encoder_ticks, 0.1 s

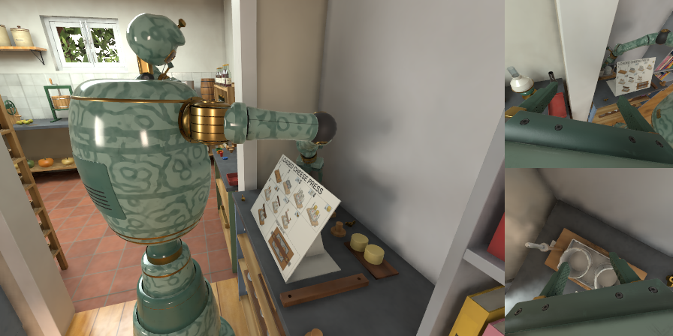R joints 88 46 -110 79 84 -53 -121, 603 -330 132, 43 -1 -90, 0 -100 2, 74. L joints 55 70 -18 103 -84 87 -65, 464 301 501, 40 -80 -45, -91 -40 -10, 110. Torso joints 397. Base. Camera -392 -657 593, 77 51 -38, 55 -83 -1
3053,2575,793,2952,3006,1440,676,74,2679,2850,1840,3223,1096,3038,1306,110,397,0,0,2048

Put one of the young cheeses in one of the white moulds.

3062,2598,786,2963,2990,1398,789,74,2679,2850,1840,3222,1096,3038,1306,110,397,0,0,2048
